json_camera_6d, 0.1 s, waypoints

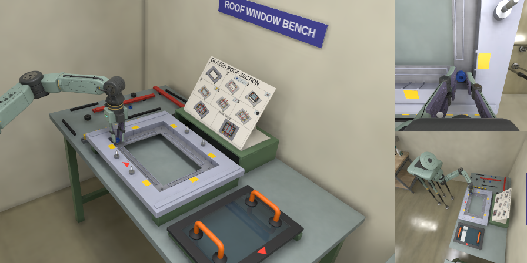R -353 25 1506, -8 84 53, -78 28 -56, 20. Base. Camera 953, 8 -84 -53
{"arm": {"position": [-0.353, 0.025, 1.506], "rotation": [0.623, 0.458, -0.634, -0.778, 0.280, -0.562], "gripper": 0.020}, "base": [0.000, 0.000, 0.000]}

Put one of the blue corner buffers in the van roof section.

{"arm": {"position": [-0.354, 0.029, 1.511], "rotation": [0.623, 0.458, -0.634, -0.778, 0.281, -0.562], "gripper": 0.012}, "base": [0.000, 0.000, 0.000]}
